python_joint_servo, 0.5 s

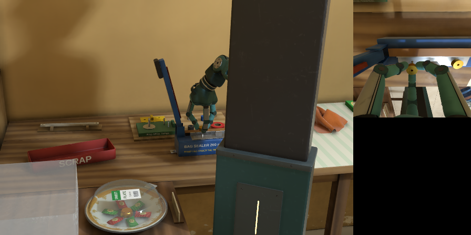R joints -46 4 91 30 -68 130, 305 305 104, 0 0 -100, 2 -100 0, 20, tips 0 -19 152, 15 9 152, -16 9 153. Torso joints 829. Base. Camera -1249 -185 834, 86 33 -39, 36 -93 1
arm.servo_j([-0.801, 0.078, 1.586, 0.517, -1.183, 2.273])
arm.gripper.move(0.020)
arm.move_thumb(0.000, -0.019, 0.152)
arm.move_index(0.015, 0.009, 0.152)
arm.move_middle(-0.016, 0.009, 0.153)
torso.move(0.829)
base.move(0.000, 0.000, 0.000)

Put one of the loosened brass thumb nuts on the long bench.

arm.servo_j([-0.845, -0.049, 1.617, 0.518, -1.081, 2.264])
arm.gripper.move(0.005)
arm.move_thumb(0.000, -0.011, 0.149)
arm.move_index(0.004, 0.002, 0.146)
arm.move_middle(-0.004, 0.002, 0.147)
